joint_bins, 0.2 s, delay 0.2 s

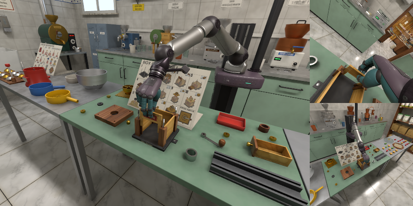R joints 40 64 19 47 3 34 -32, 731 -343 140, 6 -1 -100, 99 -12 6, 2, tips 15 38 124, 24 56 125, 6 55 125, -10 41 58, -21 39 54. Torso joints 667. Base. Camera 1167 -172 419, -84 -30 -45, -35 93 4

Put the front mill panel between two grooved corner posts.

129 133 129 128 128 124 126 1 128 128 128 128 128 128 128 128 128 128 128 128 128 128 128 128 128 128 128
